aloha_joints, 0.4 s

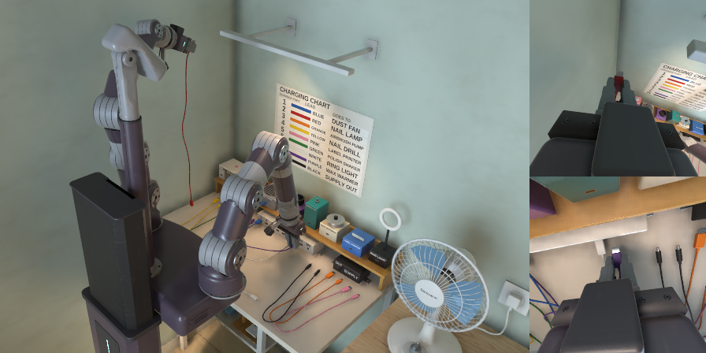R joints -14 35 18 105 -24 8 38, 480 -100 51, 26 0 -97, -1 -100 0, 15. L joints 28 -11 -20 94 12 53 -19, 379 318 675, 87 28 -42, 26 -96 -11, 15. Torso joints 662. Base. Camera -642 -956 1154, 64 57 -51, 69 -73 4
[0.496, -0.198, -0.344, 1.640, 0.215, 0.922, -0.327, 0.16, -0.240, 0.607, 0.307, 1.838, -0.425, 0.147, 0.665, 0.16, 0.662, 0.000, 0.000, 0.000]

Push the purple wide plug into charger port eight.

[0.496, -0.197, -0.344, 1.639, 0.214, 0.922, -0.326, 0.00, -0.240, 0.613, 0.314, 1.827, -0.436, 0.146, 0.676, 0.00, 0.662, 0.000, 0.000, 0.000]
